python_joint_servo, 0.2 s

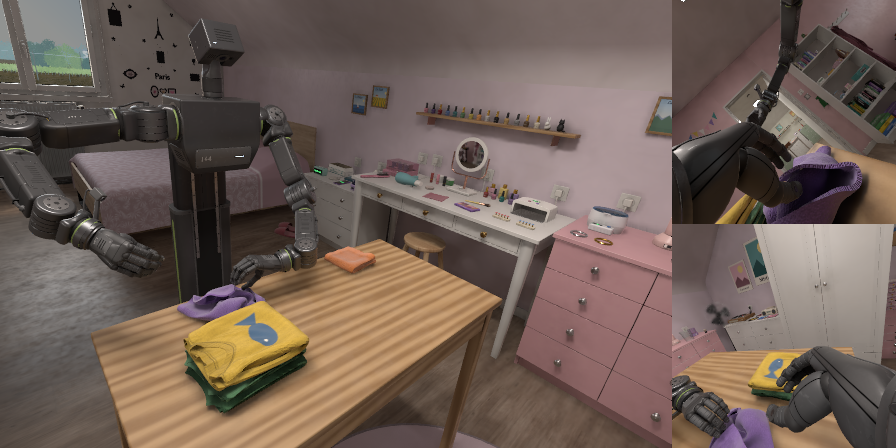R joints 87 85 -111 96 165 -33 -26, 490 -341 1002, 1 83 -56, 100 -1 1, 24, tips 13 21 104, 17 57 105, 4 58 105, -11 58 102, -23 59 92. L joints 40 3 -52 50 120 -63 -105, 479 -139 860, -6 -71 -70, 19 68 -71, 25, tips 13 -20 105, 18 -58 105, 3 -58 105, -10 -59 102, -23 -61 92. Torso joints 764. Base. Camera 1243 -529 1387, -67 64 -37, 66 74 8
right.servo_j([1.521, 1.486, -1.938, 1.670, 2.874, -0.568, -0.451])
right.gripper.move(0.024)
right.move_thumb(0.013, 0.021, 0.104)
right.move_index(0.017, 0.057, 0.105)
right.move_middle(0.004, 0.058, 0.105)
right.move_ring(-0.011, 0.058, 0.102)
right.move_little(-0.023, 0.059, 0.092)
left.servo_j([0.702, 0.046, -0.903, 0.873, 2.097, -1.100, -1.835])
left.gripper.move(0.025)
left.move_thumb(0.013, -0.020, 0.105)
left.move_index(0.018, -0.058, 0.105)
left.move_middle(0.003, -0.058, 0.105)
left.move_ring(-0.010, -0.059, 0.102)
left.move_little(-0.023, -0.061, 0.092)
torso.move(0.764)
base.move(0.000, 0.000, 0.000)

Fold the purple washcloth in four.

right.servo_j([1.488, 1.485, -1.904, 1.666, 2.874, -0.575, -0.452])
right.move_ring(-0.011, 0.059, 0.102)
left.servo_j([0.703, 0.038, -0.901, 0.855, 2.097, -1.105, -1.848])
left.gripper.move(0.026)
left.move_index(0.018, -0.059, 0.106)
left.move_ring(-0.010, -0.060, 0.102)
